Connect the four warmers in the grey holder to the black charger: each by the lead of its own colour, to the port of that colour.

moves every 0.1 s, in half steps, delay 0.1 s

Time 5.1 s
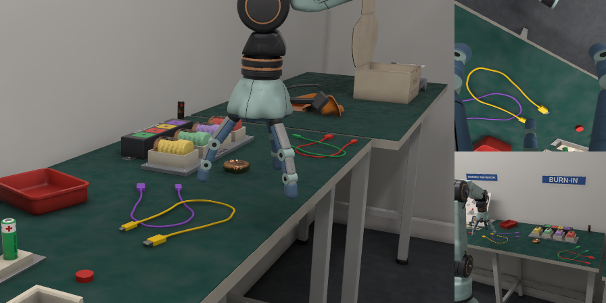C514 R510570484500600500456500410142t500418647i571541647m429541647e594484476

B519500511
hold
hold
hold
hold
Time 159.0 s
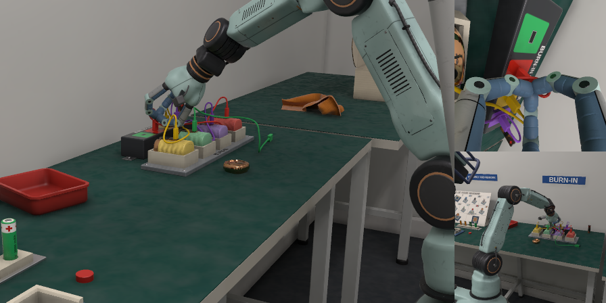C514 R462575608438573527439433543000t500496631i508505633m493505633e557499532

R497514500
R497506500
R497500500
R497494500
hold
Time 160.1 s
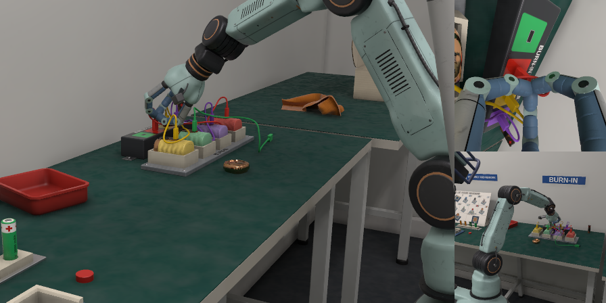C514 R462574608439574526439434543000t500495632i508504634m493504633e557499532

hold
R500502500t500519483i474486472m525486473
R499504502t500514487i478489478m521489479
Rt500501495i492496491m507497491
R500502500t500489500i505504498m494504498
R507492497t500487501i508506500m491506500
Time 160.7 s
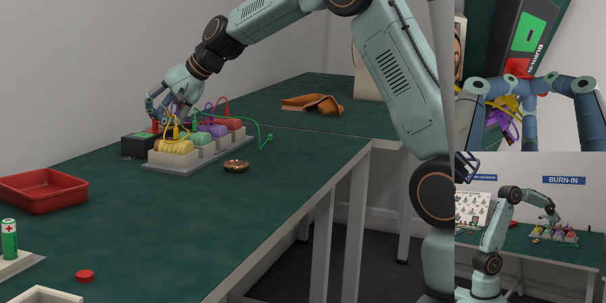C514 R462575608439574526439434543000t500492630i508503631m492503631e557499532

R515476493t500490502i510507501m490507501
R524460490i506504502m494504502
R530452489m498502501
R525446488
R516446492i499500500m501500500
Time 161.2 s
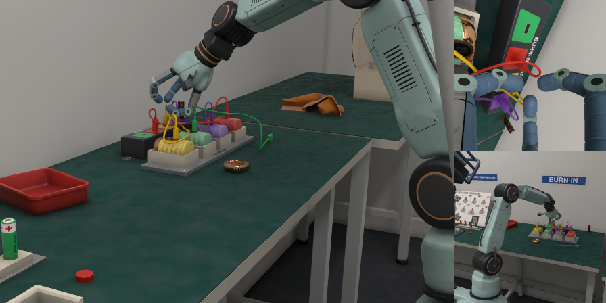C514 R468564606438574526439434543020t500482632i516509633m484509633e562495527

R507466497
hold
hold
R500500500
hold
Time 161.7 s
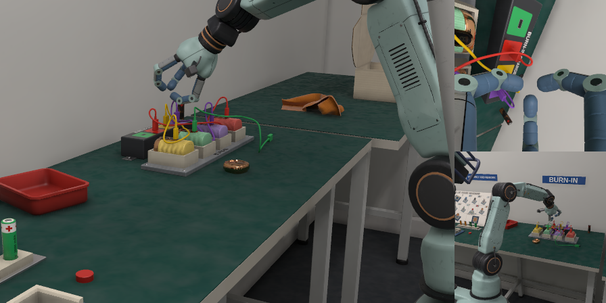C514 R469559605438574526439434543019t500482632i515509633m485509632e564494526

hold
hold
hold
R516490509497494498500t500493500i506503500m494503500
R532480518496488492500
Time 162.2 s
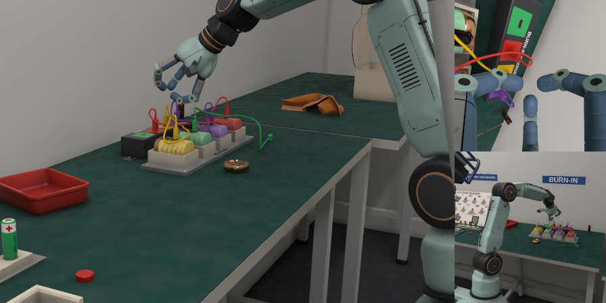C514 R470559606439575525437435543021t500481633i516509633m484510632e564494526

R548482526495482489500
R558492532494478484500
R563500535494474481500
R561502536495472479500
R557502533495472479500
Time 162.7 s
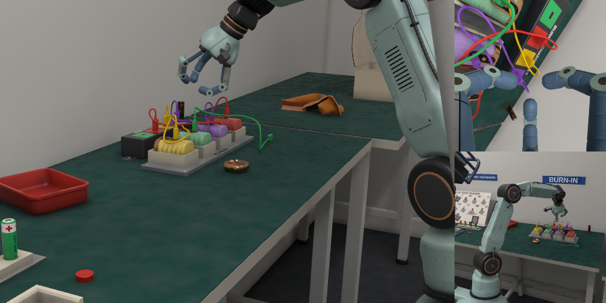C514 R485557614447584509421447530033t500475632i521512633m479512632e564497534

R556502532496470478500
R552502530499470477500
R551502529499470477500
R548502529501470478500
R548502529502472480500
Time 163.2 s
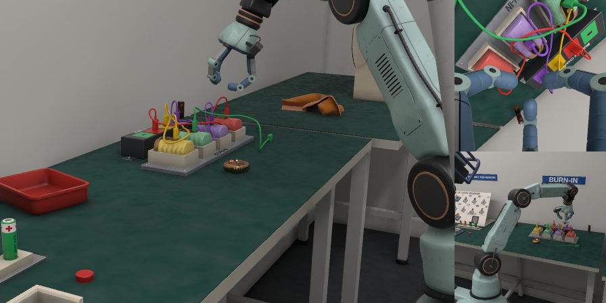C514 R500557622465594495406465505033t500475632i521512633m479512632e562504548

R548502529503472478500
R546502528503470478500
R546506528505470479500
R548512526507472480500
R548518526508472479500
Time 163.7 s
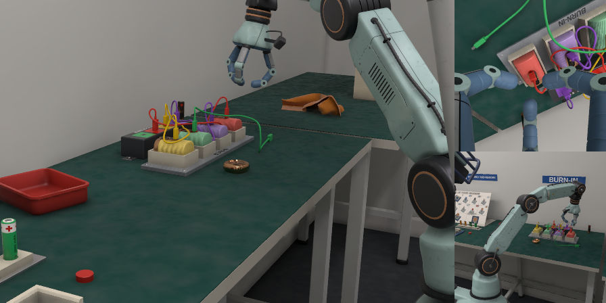C514 R514559629486599493404485478033t500475632i521512633m479512632e561512557

R545526527509470480500
R540536526511470481500
R538546522511470481500
R533556519511472481500
R528564515512474484500
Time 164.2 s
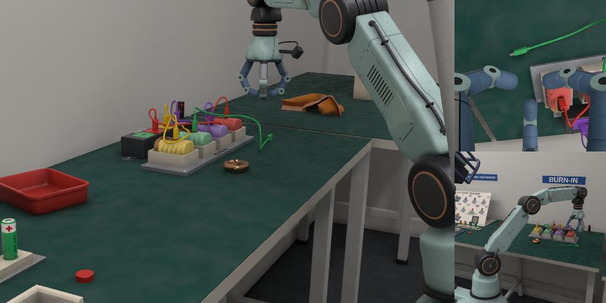C514 R526570636505600501413505452033t500475632i521512633m479512632e560512557

R521564512511478488500
R517562510509484491500
R514554508
R511542505501498498500
R506522502
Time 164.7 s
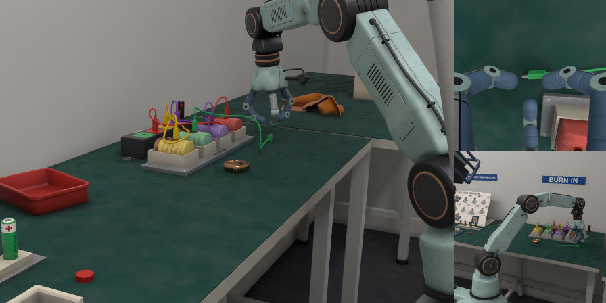C514 R530585639511599507420513442033t500475632i521512633m479512632e559512556

hold
R500500500
hold
R500502500
R500512500
R501524498
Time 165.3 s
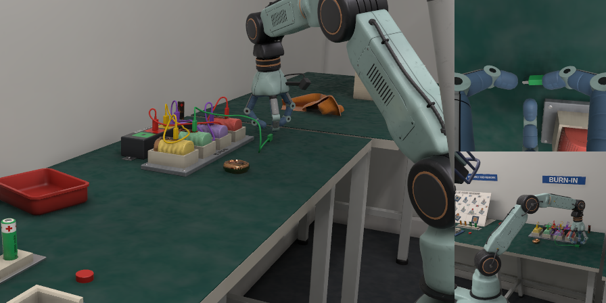C514 R531587639511599508420514442033t500475632i521512633m479512632e559512556

R501528498
R501524498
R501518498
R504512498
R510504493
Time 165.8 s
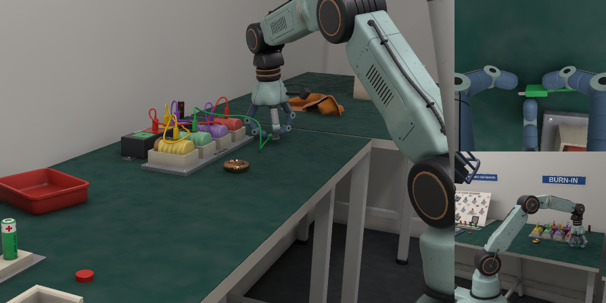C514 R531593638511599507420514442033t500475632i521512633m479512632e559512556

R518500486
R525500481
R529500479
R531500478
R532498476
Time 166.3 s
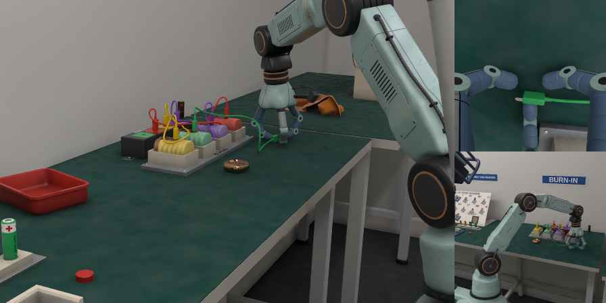C514 R537593634511599508420514442033t500475632i521512633m479512632e562507551

R532500476
R529500476
R525500481
R519498487
R507490493
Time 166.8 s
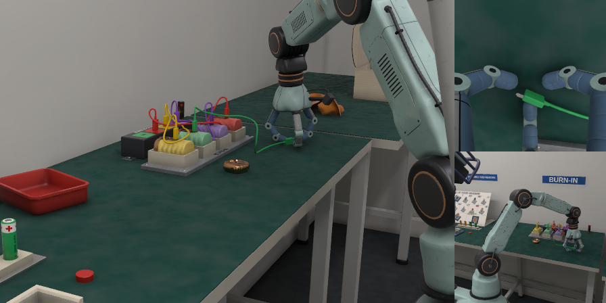C514 R545593628511599508419514442033t500475632i521512633m479512632e565502546

R497482500
R495472504
R498468503
R499478502
hold
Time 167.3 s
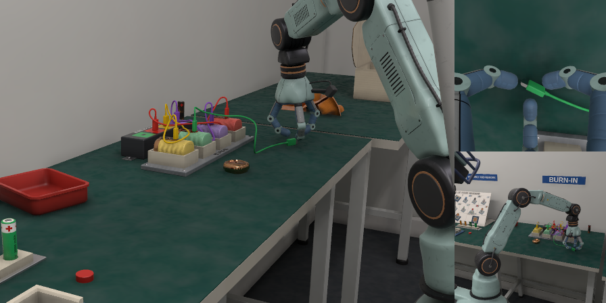C514 R545587628511599508420514442033t500475632i521512633m479512632e566501545

hold
R500500500
R498498499501500498500
R495492494507502490500
R490488486514504480500
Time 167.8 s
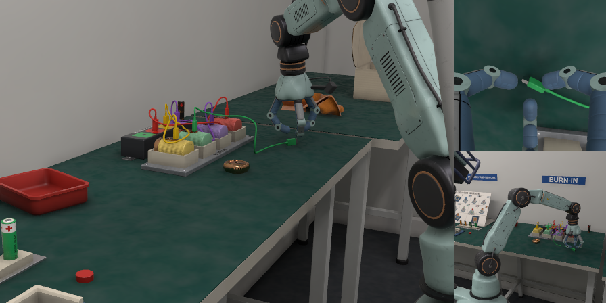C514 R544586628514599510420517443033t500475632i521512633m479512632e565501544

R486490482517504476500
R486494485517504476500
R488502486517504476500
R489508485517504476500
R488512486516504474500
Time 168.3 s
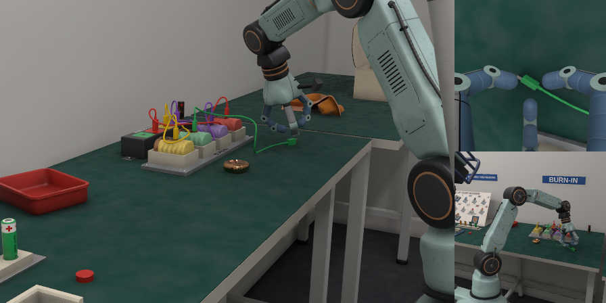C514 R542585624537590524424544451033t500475632i521512633m479512632e561500539

R491514489513504478500
R495510494509504487500
hold
hold
R498506503t500506500i496498500m504498500
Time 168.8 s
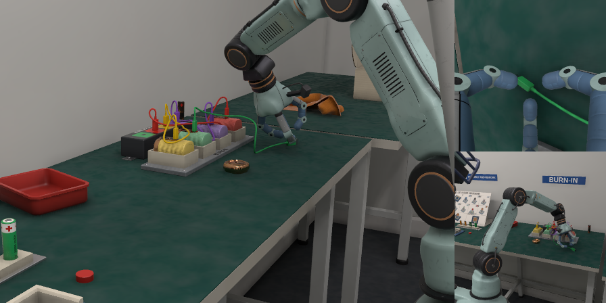C514 R541587623546584529428555457033t500475632i521512633m479512632e558501539

R494512508500498500500
R494516513i496498500m504498500
R495514511500498500500t500501500i498499500m502499500
R496514509t500504498i493496496m507496496
R498516506500498500500t500502500i498499500m502499500
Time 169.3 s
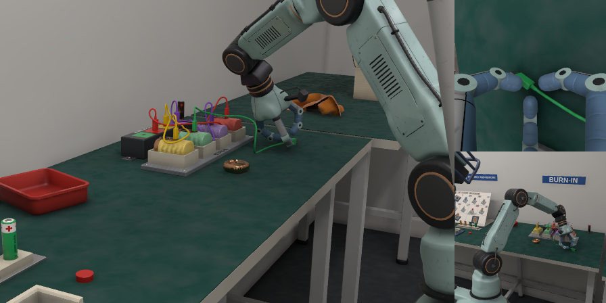C514 R539590625546584529429555456021t500481632i516509632m484509632e556504541

R499518504t500506496i491495494m509495494
R500516500t500499500i501501501m499501501
R498512499t500501500i497498499m502499499
Ri500500501m500500501
Rt500502501
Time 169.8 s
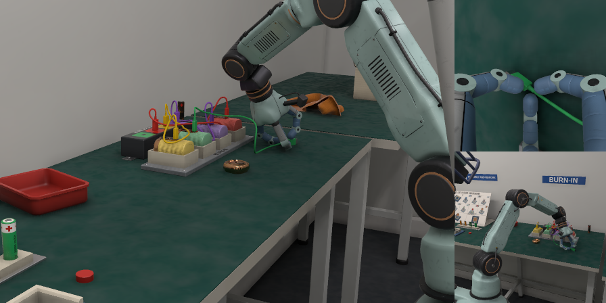C514 R539593626546584530429555455013t500483630i511506630m489507630e555505542

hold
Rt500497503i498499503m501499503
R502508501m501499503
Rm502499502
Ri496498500m504498500
Ri495498500m505498500
Ri495497499
Rt500499502i498499499m501500499
Rt500503501i494497496m505498496
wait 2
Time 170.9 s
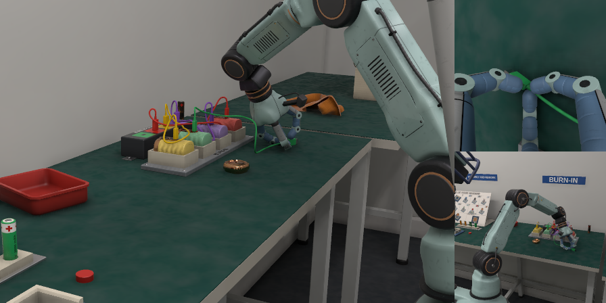C514 R539593625546584530429555455008t500482630i508505633m492505633e555505542

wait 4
R503510502
hold
R502508501
R502504501
R500500500
R500494500
R498488499
R497482498t500503499m506497496
R493478495i494497496
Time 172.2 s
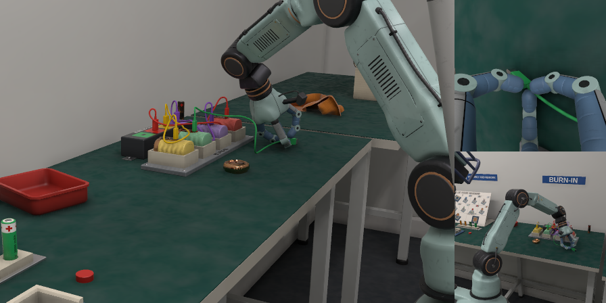C514 R539591625546584530429555455006t500483631i507503633m491503632e556504541

R495474494
R493470495t500502500
R492468494m507499497
R492472494
R495482497i493498496m507498497
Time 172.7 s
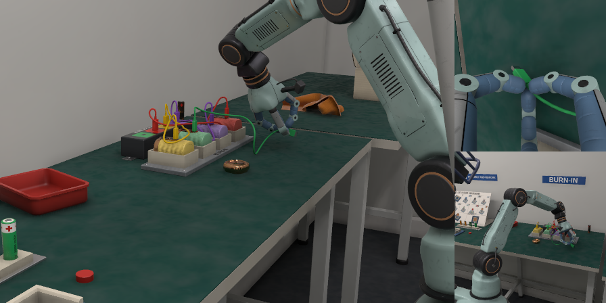C514 R537583624546584530429555455005t500485631i507503633m492502632e557502539

hold
R500500500t500501500i492498496
hold
Rm507499496
R500490500t500501500i492498495e502492501
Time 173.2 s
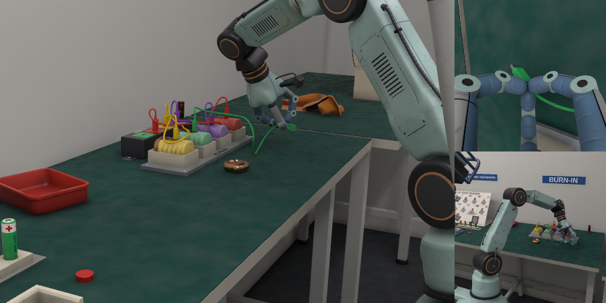C514 R536582623546584530429555455003t500487631i507502634m492501633e557502539

R503474500m508499496e504478501
R503458500e507466500
R501448498e507460500
R500448500i492498495e507460500
R499456502m508499496e505462503
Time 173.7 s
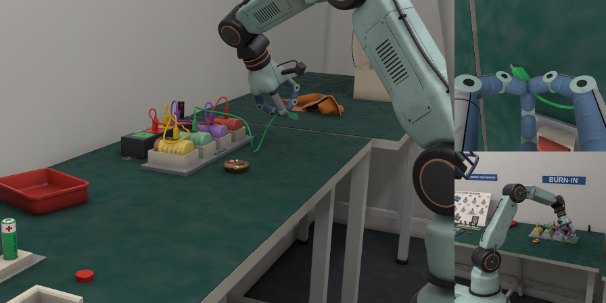C514 R537571623546584530429555455002t500488631i507502634m492501633e558493538

R497472500e500466507
R497490500t500501500e498478506
hold
Rm508499496
Ri491498495
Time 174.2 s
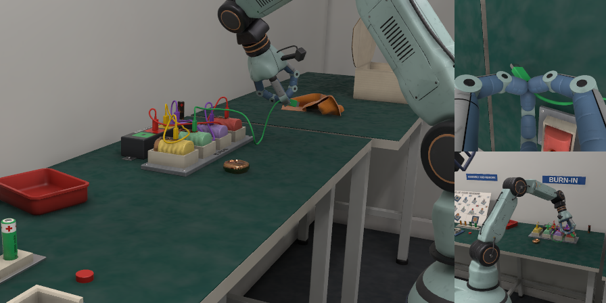C514 R536567623546584530429555455002t500488631i507501634m492501633e558488539

hold
hold
hold
R483486496498506503500
R468474490495514507500
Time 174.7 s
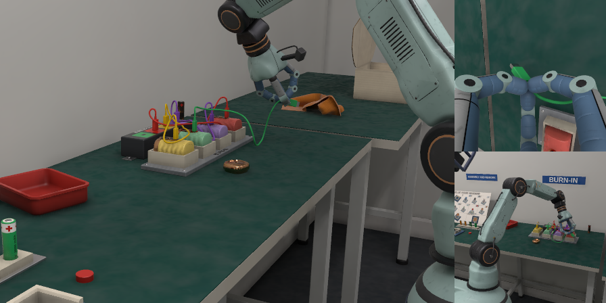C514 R536566623546584529429554455002t500488631i507501634m492501634e558489540

R460476487496522509500
R456482486495530514500
R457486484494532515500
R460488487494532515500
R465490487496532517500
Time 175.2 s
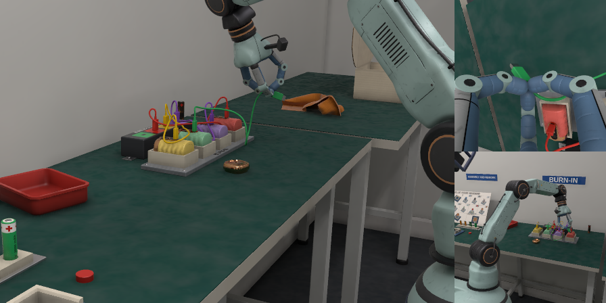C514 R525561619541590515414544472002t500488631i507501634m492501634e554494544

R466490489497532518500
R468492487498534516500
R469492488498532516500
R469494488500532517500
R471492489500534517500
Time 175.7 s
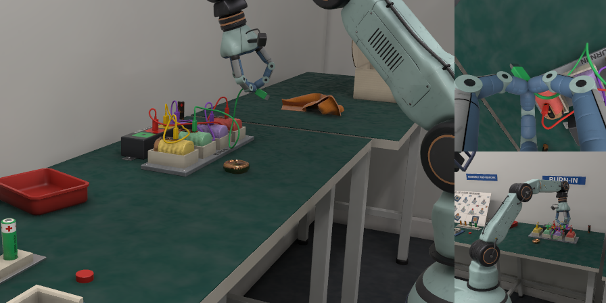C514 R515559615529596502404529499002t500488631i507501634m492501634e553497547

R471494489503532517500
R471494489503532517500
R471494489503532517500
R471494489506532516500
R472496488507532515500
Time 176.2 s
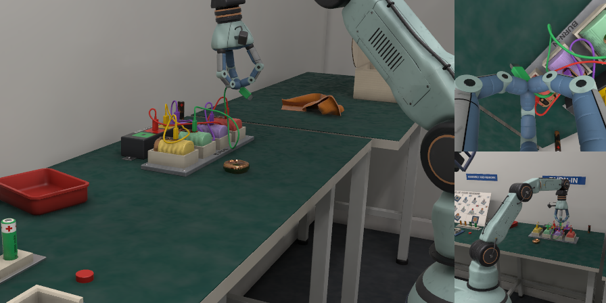C514 R507557612514599498406514530002t500488631i507501634m492501634e554496546

R472494488508532516500
R471496489508532516500
R471496489510532514500
R471498489510532514500
R471496489510532514500
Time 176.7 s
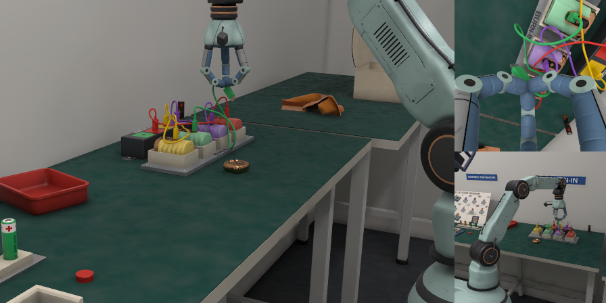C514 R498556609500600504418498558002t500488631i507501634m492501634e556491541

R471496489511532513500
R469498488514532512500
R469498488515532510500
R471498489515532510500
R468498490513532509500
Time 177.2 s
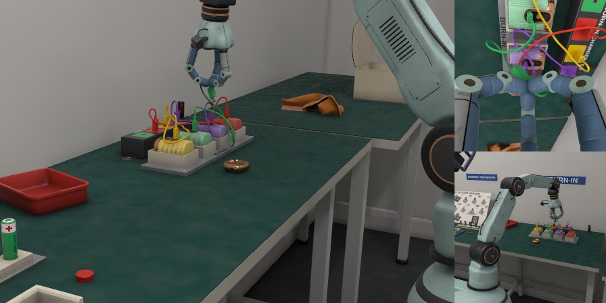C514 R490555606492598516441482578002t500488631i507501634m492501634e556487535

R468500490514532508500
R468500490517532507500
R468500490517532507500
R466500489515532506500
R466500489517532504500
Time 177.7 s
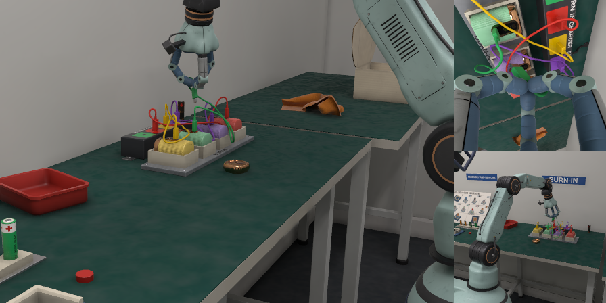C514 R481555604493594533468467589002t500488631i507501634m492501634e553487531

R464500489518532503500
R464502489518532503500
R464504489516532502500
R462506488517532500500
R459508488518532498500
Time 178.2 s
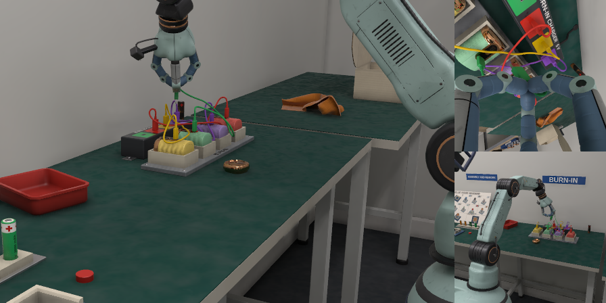C514 R472555601503588547496453588002t500488631i507501634m492501634e544494529

R456510489518532498500
R456516489517532497500
R456522489515532496500
R458532490515528496500
R465542490512522496500
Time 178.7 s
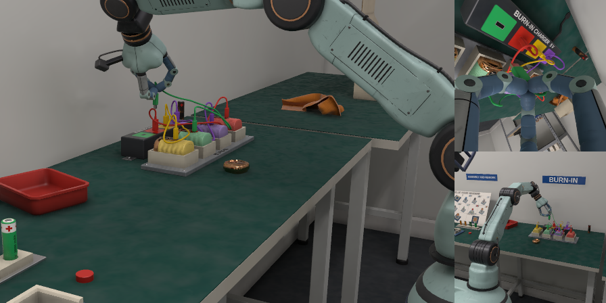C514 R461559598521580556520440577002t500488631i507501634m492501634e526514530

R477544494507512497500
R486540495
R494524498
hold
hold
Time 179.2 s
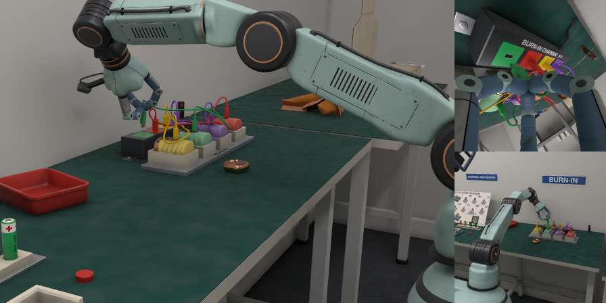C514 R456569597527577558525436573002t500488631i507501634m492501634e521524530

hold
R503504500505508503500
R504510498508514506500
R502514497508514506500
R501514498507510505500
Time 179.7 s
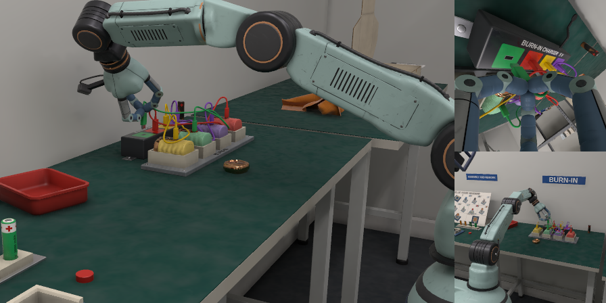C514 R457570597529576559532434569002t500488631i507501634m492501634e520524530

R502510501503506502500
R502508501
R500508500
R500508500
R500506500
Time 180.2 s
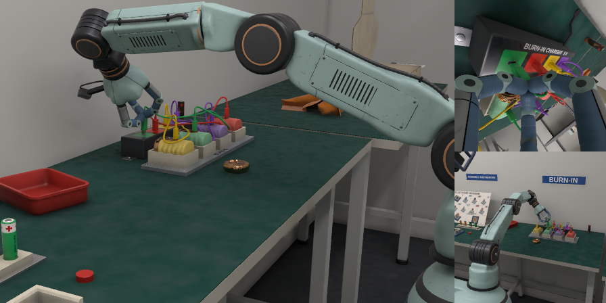C514 R457572597530575559535434566002t500488631i507501634m492501634e520525530

R500506500
hold
hold
hold
R497506500
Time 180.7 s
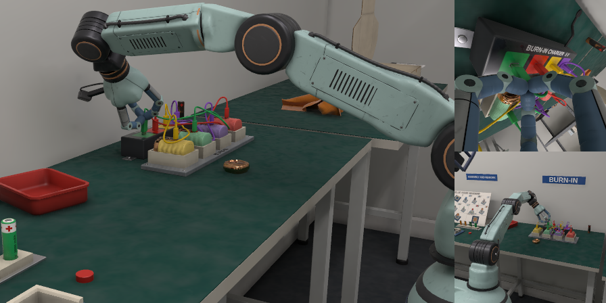C514 R457573597530575559535434566002t500488631i507501634m492501634e520525530

R494512501
R496518502
R498522503
R499524502
R499524502
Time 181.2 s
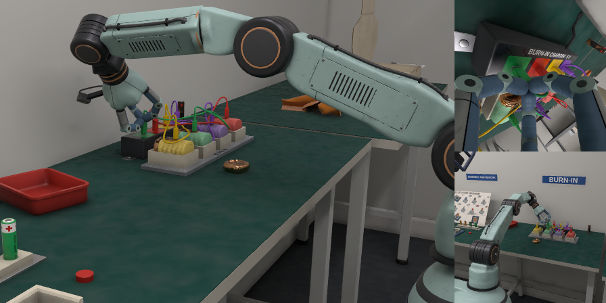C514 R457575597530575560536433566002t500489630i507503634m492502633e519526530

hold
Rt500500501i490495494m509496495
R500510503m510495494
R500500503i489494493
R500494503t500501500i488494492m511494493
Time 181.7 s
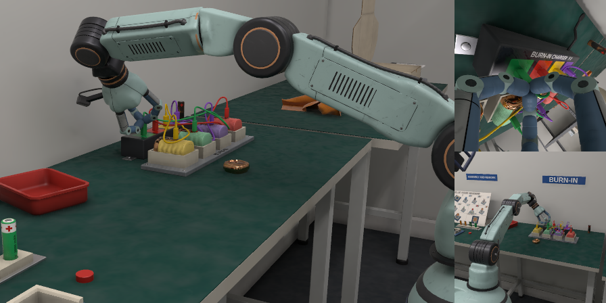C514 R457575597530575559535434566001t500490630i507503634m493503633e519526530

R499492502t500502499i487494491m512495492
R500492500m513495492
Rt500504498i486495490m514496491
Rt500505497i485495489m514495490
Ri484494488m515495489
hold
Rt500500498i492499492m507499493
R500498500t500489501i508508497m492508498
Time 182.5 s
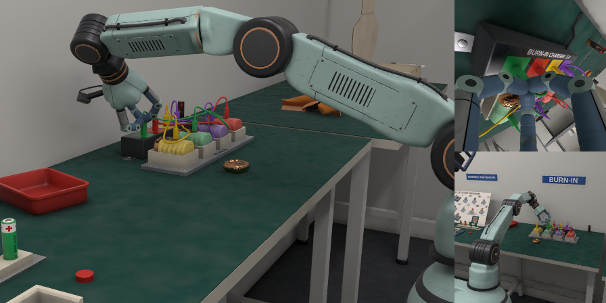C514 R457574597530575559535434566001t500489631i507500635m493500634e519526530

Rt500482502i518514498m482514499
R501496498t500483503i520515499m481516500
R502490494
R504480488t500496500i507504500m494504500
R507466480i501501500
